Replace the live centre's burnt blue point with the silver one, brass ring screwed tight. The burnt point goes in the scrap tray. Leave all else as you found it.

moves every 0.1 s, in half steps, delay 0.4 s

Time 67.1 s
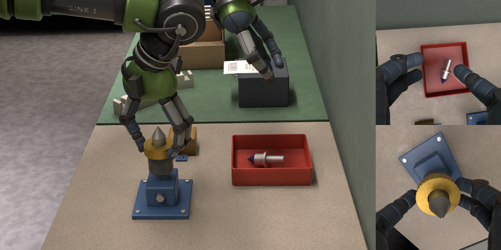C527 R482623475507600495589492455044t500468645i512528646m488528646e411540461 L530605509548586484476495403037t500528645i512474647m488473647e422563549

hold
hold
R497498499502526499500
R499498498500552500500
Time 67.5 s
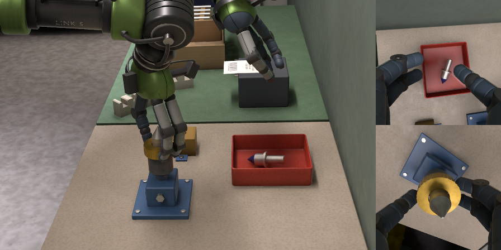C527 R482623476504600493558492419044t500468645i512529647m488529647e406545459 L531605509548586484476495403037t500528645i512474647m488473647e422563549

R499498498500582500500
R499498498499600498500
R497498499499612498500
R497498499501618497500
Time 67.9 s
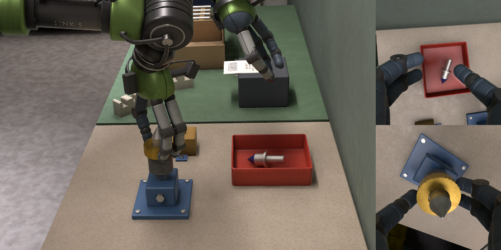C527 R482623476504600493554492417044t500468645i512529647m488529647e405545459 L531605509548586484476495403037t500528645i512474647m488473647e422563549

R496498497501618497500
R496496497501620497500t500511497m500492497
R495498498499620498500
R496498497499614498500
